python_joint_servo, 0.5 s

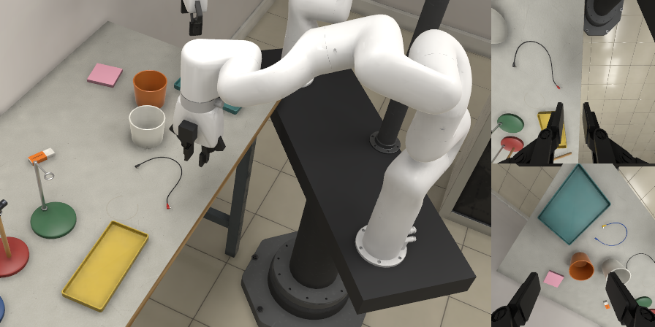R joints 62 -30 -39 127 -19 78 -149, 416 -246 236, 0 0 -100, 0 100 0, 89. L joints 57 -1 -35 115 0 66 -109, 493 158 180, -1 0 -100, -76 65 1, 28. Camera 759 1096 1198, -26 -63 -73, -96 27 10
right.servo_j([1.086, -0.528, -0.684, 2.212, -0.330, 1.363, -2.598])
right.gripper.move(0.089)
left.servo_j([0.991, -0.014, -0.611, 2.014, -0.007, 1.152, -1.900])
left.gripper.move(0.028)

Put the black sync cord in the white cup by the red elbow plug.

right.servo_j([1.053, -0.564, -0.702, 2.223, -0.359, 1.381, -2.638])
left.servo_j([0.942, 0.315, -0.650, 1.974, 0.237, 0.922, -1.558])
